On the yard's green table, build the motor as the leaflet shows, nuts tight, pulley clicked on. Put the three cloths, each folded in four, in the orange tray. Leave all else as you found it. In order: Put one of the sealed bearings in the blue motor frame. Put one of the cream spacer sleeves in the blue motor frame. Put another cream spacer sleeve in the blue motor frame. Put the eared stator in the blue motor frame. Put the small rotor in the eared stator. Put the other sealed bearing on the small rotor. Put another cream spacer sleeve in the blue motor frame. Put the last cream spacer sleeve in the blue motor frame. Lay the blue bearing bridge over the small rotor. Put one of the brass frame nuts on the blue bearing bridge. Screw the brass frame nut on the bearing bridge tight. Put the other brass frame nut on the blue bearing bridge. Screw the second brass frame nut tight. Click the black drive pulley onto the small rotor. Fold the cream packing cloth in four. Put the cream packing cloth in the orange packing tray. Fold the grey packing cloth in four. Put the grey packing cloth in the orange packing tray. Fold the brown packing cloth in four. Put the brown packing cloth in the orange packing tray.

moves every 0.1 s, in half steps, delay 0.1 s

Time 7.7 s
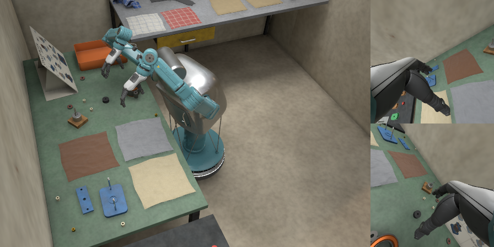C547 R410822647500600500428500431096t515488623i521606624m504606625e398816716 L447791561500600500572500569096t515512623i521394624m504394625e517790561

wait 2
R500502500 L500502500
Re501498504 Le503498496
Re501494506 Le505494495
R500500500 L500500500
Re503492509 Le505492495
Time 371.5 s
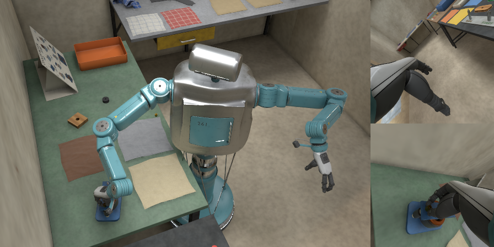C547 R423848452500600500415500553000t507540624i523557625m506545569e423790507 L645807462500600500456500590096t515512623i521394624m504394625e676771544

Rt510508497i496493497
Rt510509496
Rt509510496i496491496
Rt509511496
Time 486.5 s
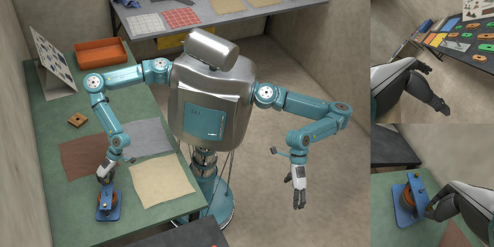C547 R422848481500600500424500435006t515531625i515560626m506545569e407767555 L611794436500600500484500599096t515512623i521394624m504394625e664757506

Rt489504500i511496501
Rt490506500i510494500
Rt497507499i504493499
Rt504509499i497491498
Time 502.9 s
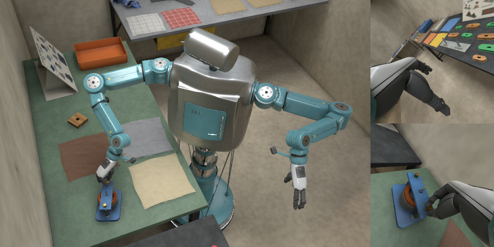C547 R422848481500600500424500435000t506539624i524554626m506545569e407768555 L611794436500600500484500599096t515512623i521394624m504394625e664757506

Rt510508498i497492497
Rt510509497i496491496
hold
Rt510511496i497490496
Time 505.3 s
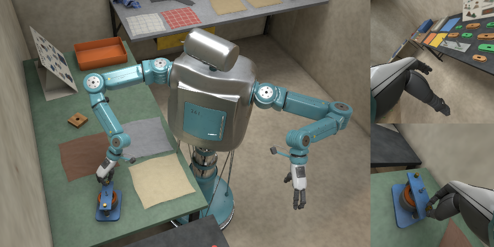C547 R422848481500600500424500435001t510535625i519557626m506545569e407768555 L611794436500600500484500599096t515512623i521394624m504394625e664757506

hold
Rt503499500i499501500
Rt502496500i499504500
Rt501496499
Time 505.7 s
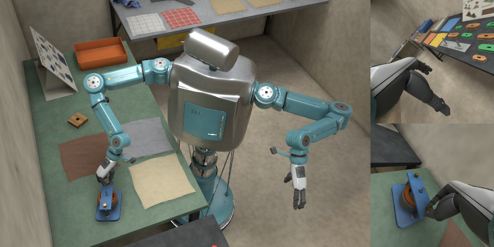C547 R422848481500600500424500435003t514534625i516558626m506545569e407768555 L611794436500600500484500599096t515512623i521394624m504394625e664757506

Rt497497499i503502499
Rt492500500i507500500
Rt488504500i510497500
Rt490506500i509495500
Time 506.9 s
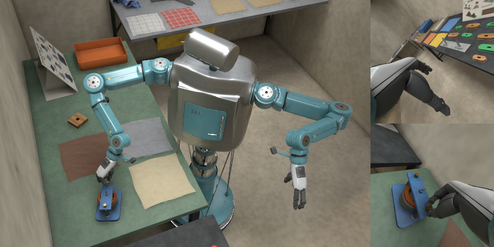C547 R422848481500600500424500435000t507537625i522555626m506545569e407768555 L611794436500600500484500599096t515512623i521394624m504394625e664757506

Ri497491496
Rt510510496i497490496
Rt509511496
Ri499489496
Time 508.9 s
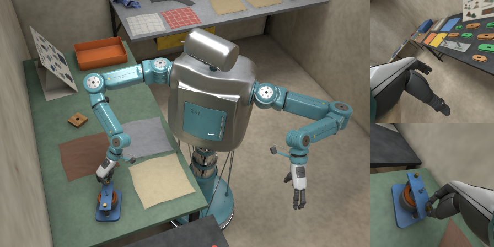C547 R422848481500600500424500435000t507537625i522555626m506545569e407768555 L611794436500600500484500599096t515512623i521394624m504394625e664757506

Rt510510496i497490496
Ri497490496
Rt508512496
Rt507513496
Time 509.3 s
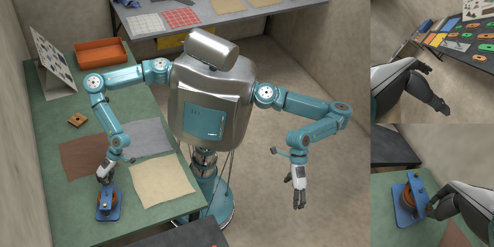C547 R422848481500600500424500435002t512534625i517557626m506545569e407768555 L611794436500600500484500599096t515512623i521394624m504394625e664757506

Rt503499500i499502500
Rt502496500i498505500
Ri499504500
Rt496498499i503502499
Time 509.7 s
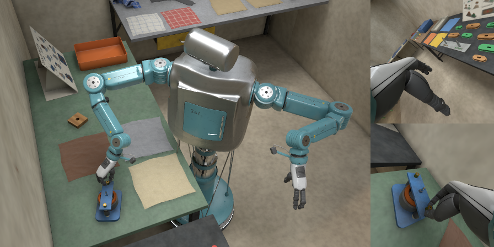C547 R422848481500600500424500435005t514533625i516560626m506545569e407768555 L611794436500600500484500599096t515512623i521394624m504394625e664757506

Rt491501500i508499500
Rt489505500i511496500
Rt491506500i508494500
Rt498508499i502493499
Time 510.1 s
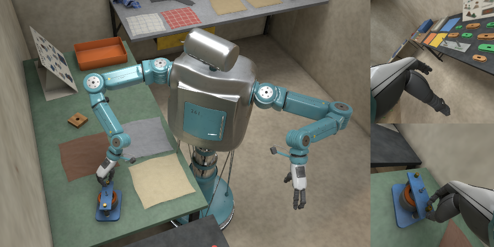C547 R422848481500600500424500435004t505533625i525559626m506545569e407768555 L611794436500600500484500599096t515512623i521394624m504394625e664757506

Rt506510499i497490498
Rt510511499i495489497
Rt510506500i496492498
Rt510506499
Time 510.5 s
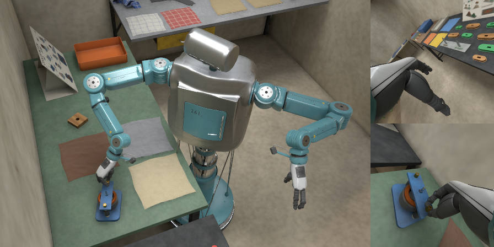C547 R422848481500600500424500435000t506539624i525553626m506545569e407768555 L611794436500600500484500599096t515512623i521394624m504394625e664757506

R500502500i496493497
Rt509508497i496492496
Rt509509497i496491496
Rt510510496
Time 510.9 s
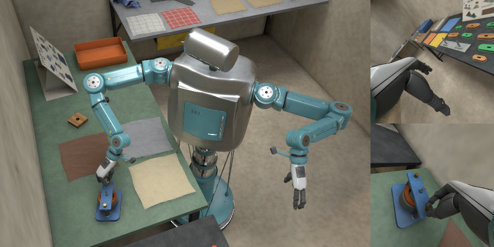C547 R422848481500600500424500435000t508537625i522555626m506545569e407768555 L611794436500600500484500599096t515512623i521394624m504394625e664757506

Ri497490496
hold
Rt508512496i499489496
Rt503500500i499500500
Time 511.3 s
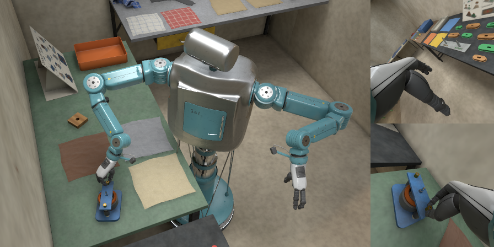C547 R422848481500600500424500435002t512535625i517557626m506545569e407768555 L611794436500600500484500599096t515512623i521394624m504394625e664757506

Rt502497500i500503500
Rt501496500i499504500
Rt498497499i502503499
Rt493500499i506501499
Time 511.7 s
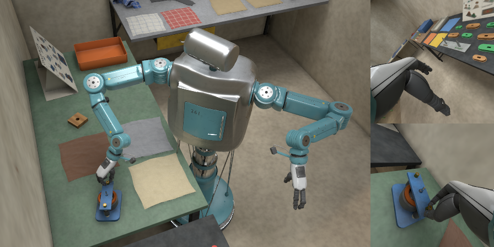C547 R422848481500600500424500435007t515531625i515561626m506545569e407768554 L611794436500600500484500599096t515512623i521394624m504394625e664757506

Rt489504500i510497500
Rt489506500i510495500
Rt495507500i505493500
Rt503509499i499491498
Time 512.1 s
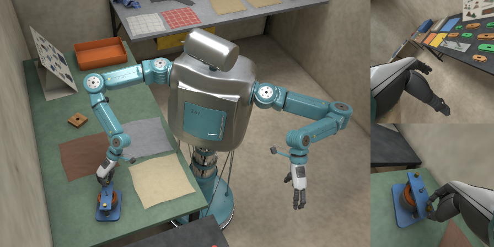C547 R422848481500600500424500435004t504533624i525559626m506545569e407768554 L611794436500600500484500599096t515512623i521394624m504394625e664757506

Rt509511499i495489497
Rt510510499i495489497
Rt510506499i496493498
hold
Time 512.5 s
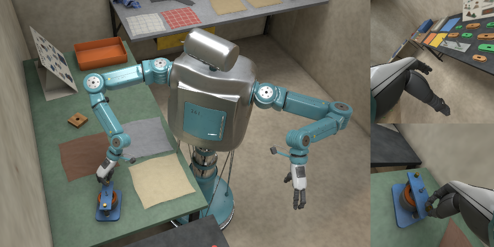C547 R422848481500600500424500435000t505539624i525553626m506545569e407768554 L611794436500600500484500599096t515512623i521394624m504394625e664757506

Rt510506498i496493497
Rt510508497i496492496
Ri496491496
Rt510510497i497490496
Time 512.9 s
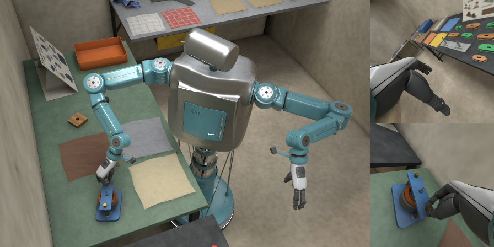C547 R422848481500600500424500435000t509536625i521556626m506545569e407768554 L611794436500600500484500599096t515512623i521394624m504394625e664757506

Rt509511496
Rt508512496i499489496
hold
Rt503498500i499502500
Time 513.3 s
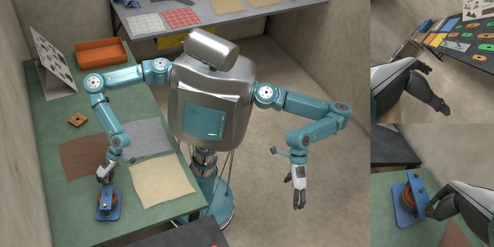C547 R422848481500600500424500435002t513534625i516557626m506545569e407768555 L611794436500600500484500599096t515512623i521394624m504394625e664757506

Rt501496500i499505500
Rt500496499i501504499
Rt495498499i505502499
Rt490502500i509498500
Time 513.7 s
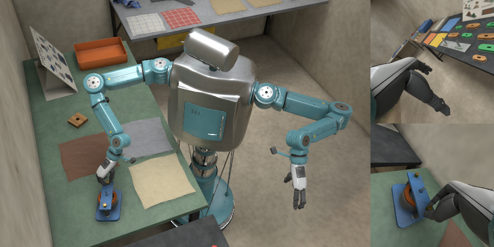C547 R422848481500600500424500435007t515531624i516561626m506545569e407768555 L611794436500600500484500599096t515512623i521394624m504394625e664757506

Rt488505500i510495500
Rt492507500i506494500
Rt500508499i501493499
Rt507510499i496490498
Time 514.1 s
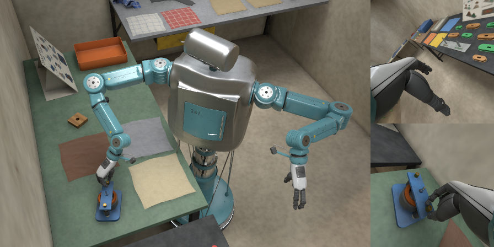C547 R422848481500600500424500435000t503536624i527556626m506545569e407768554 L611794436500600500484500599096t515512623i521394624m504394625e664757506

Rt510511499i495489497
Rt510506500i496492498
Ri497493497
Rt510507498i497493497
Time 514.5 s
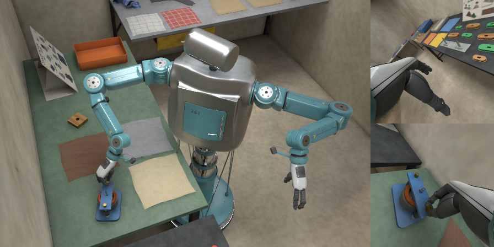C547 R422848481500600500424500435000t506539625i524554626m506545569e407768554 L611794436500600500484500599096t515512623i521394624m504394625e664757506

Ri496492496
Rt510509497i496491496
Ri496490496
Rt509511496
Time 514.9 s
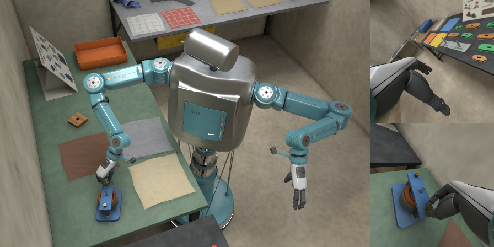C547 R422848481500600500424500435000t509536625i521556626m506545569e407768555 L611794436500600500484500599096t515512623i521394624m504394625e664757506

Rt509512496
hold
Rt503499500i498501500
Rt502496499i498504499
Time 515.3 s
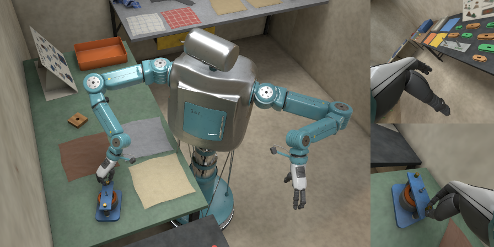C547 R422848481500600500424500435002t513534625i517557626m506545569e407768555 L611794436500600500484500599096t515512623i521394624m504394625e664757506

Ri499504499
Rt498497499i503503499
Rt492500500i507500500
Rt489504500i510496500
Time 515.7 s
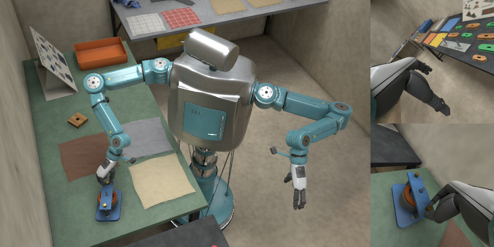C547 R422848481500600500424500435007t514531624i516561625m506545569e407768554 L611794436500600500484500599096t515512623i521394624m504394625e664757506

Rt490506500i509494500
Rt497508500i504493500
Rt504509500i498491499
Rt509511499i494489497
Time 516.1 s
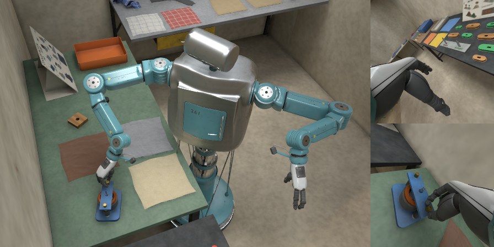C547 R422848481500600500424500435000t504537624i527555626m506545569e407768554 L611794436500600500484500599096t515512623i521394624m504394625e664757506

Rt510507499
Rt510506499i497493498
Ri497493497
Rt509508498
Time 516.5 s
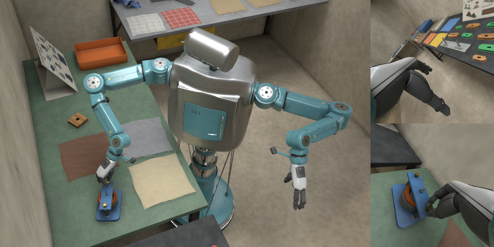C547 R422848481500600500424500435000t507538625i523554626m506545569e407768554 L611794436500600500484500599096t515512623i521394624m504394625e664757506

Rt509509497i496491496
Rt509509496
Rt510510496i497490496
Rt509511496i498489496
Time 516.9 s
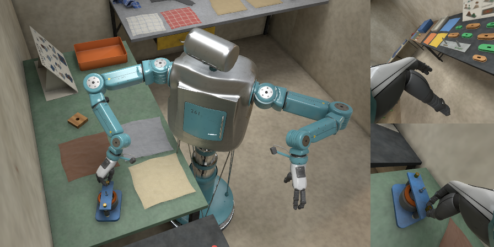C547 R422848481500600500424500435000t510536625i520556626m506545569e407768554 L611794436500600500484500599096t515512623i521394624m504394625e664757506

Rt508512496
Rt503500500i498500500
Rt502498500i499503500
Rt501496499i499505499
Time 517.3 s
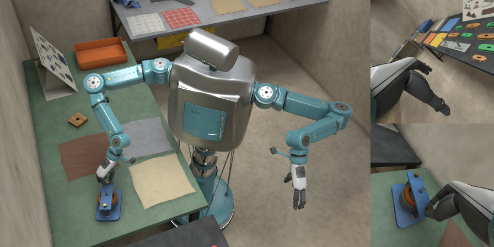C547 R422848481500600500424500435003t514533625i516558627m506545569e407768554 L611794436500600500484500599096t515512623i521394624m504394625e664757506

Rt499497499i501503499
Rt494499500i505501500
Rt489503500i509497500
Rt489506500i510495500
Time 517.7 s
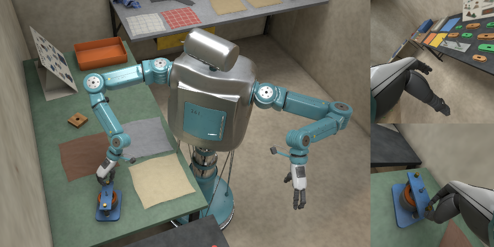C547 R422848481500600500424500435008t513530624i517562626m506545569e407768555 L611794436500600500484500599096t515512623i521394624m504394625e664757506

Rt493507500i506494500
Rt501508500i500492499
Rt508510499i496489497
Rt510511498i494488496
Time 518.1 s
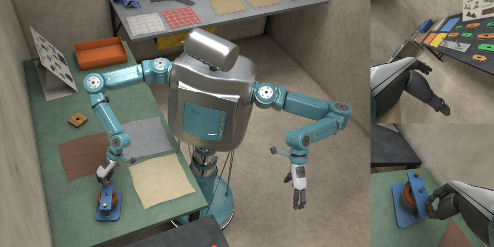C547 R422848481500600500424500435000t504539624i526554626m506545569e407768554 L611794436500600500484500599096t515512623i521394624m504394625e664757506

Rt510506499i496493498
hold
Rt510507498i497492497
Rt510508497
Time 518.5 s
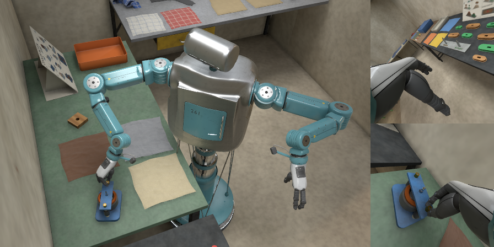C547 R422848481500600500424500435000t507538625i523555626m506545569e407768555 L611794436500600500484500599096t515512623i521394624m504394625e664757506

Ri496491496
Rt510510497
Rt509511496i497490495
Ri499489496
